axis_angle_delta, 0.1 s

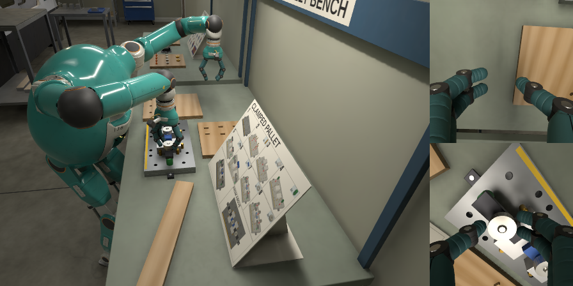R 397 -118 92, 0 0 -100, -97 24 1, 39, tips 0 -28 146, 12 28 147, -12 28 147. L 418 345 176, -1 0 -100, -90 -44 1, 36, tips 0 28 146, 12 -26 146, -12 -26 147. Base. Camera 769 -869 663, -21 80 -56, 96 28 3

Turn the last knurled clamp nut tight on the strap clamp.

right position: 0.0 0.1 0.0; rotation: 0.00 -0.02 1.00 28.0; thumb: 0.0 0.0 0.0; index: 0.0 0.0 0.0; middle: 0.0 0.0 0.0
left position: 0.0 0.0 0.0; gripper: 3.7; thumb: 0.0 0.0 0.0; index: 0.0 0.0 0.0; middle: 0.0 0.0 0.0
base: 0.0 0.0 0.0
